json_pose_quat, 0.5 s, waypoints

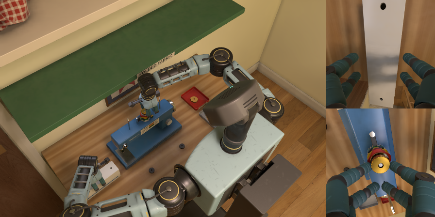R 499 -18 246, 14 -8 -99, 96 -21 15, 26, tips 17 -21 131, 19 22 131, -19 9 125, -19 -10 125. L 447 348 90, 16 0 -99, -99 0 -16, 72, tips 19 44 131, 19 -44 131, -19 -44 131, -19 44 131. Base. Camera -141 444 1349, 44 -38 -81, -65 -76 0
{"right": {"position": [0.499, -0.018, 0.246], "rotation": [0.076, 0.779, 0.622, 0.028], "gripper": 0.026, "thumb": [0.017, -0.021, 0.131], "index": [0.019, 0.022, 0.131], "middle": [-0.019, 0.009, 0.125], "ring": [-0.019, -0.010, 0.125]}, "left": {"position": [0.447, 0.348, 0.090], "rotation": [0.056, -0.705, 0.704, -0.059], "gripper": 0.072, "thumb": [0.019, 0.044, 0.131], "index": [0.019, -0.044, 0.131], "middle": [-0.019, -0.044, 0.131], "ring": [-0.019, 0.044, 0.131]}, "base": [0.000, 0.000, 0.000]}

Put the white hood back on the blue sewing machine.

{"right": {"position": [0.500, -0.016, 0.245], "rotation": [0.078, 0.780, 0.620, 0.031], "gripper": 0.042, "thumb": [0.019, -0.029, 0.131], "index": [0.019, 0.030, 0.131], "middle": [-0.019, 0.029, 0.130], "ring": [-0.019, -0.029, 0.130]}, "left": {"position": [0.447, 0.350, 0.061], "thumb": [0.018, 0.044, 0.131], "index": [0.019, -0.045, 0.131]}}
